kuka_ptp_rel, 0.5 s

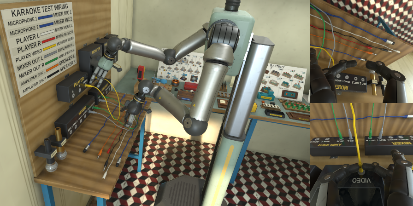R joints 45 -12 -26 65 -36 -90 -32, 689 60 301, 39 1 -92, -10 99 -4, 5, tips 0 -14 130, 23 78 145, 0 9 131, -23 78 145. L joints 3 26 -43 114 66 -89 -86, 460 231 153, 37 16 -92, -40 92 0, 19, tips 0 19 129, 23 -103 129, 0 -18 131, -23 -103 129. Torso joints 935. Base. Camera 129 1147 821, 17 -86 -48, -96 -25 9

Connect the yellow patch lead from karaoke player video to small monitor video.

R: PTP_REL {A1 1.27, A2 -0.11, A3 0.50, A4 -2.16, A5 -0.67, A6 1.29, A7 -1.71}
R: GRIP(0.0)
L: PTP_REL {A1 -0.03, A2 -0.21, A3 0.23, A4 -0.15, A5 -0.08, A6 0.03, A7 -0.20}
L: GRIP(18.6)
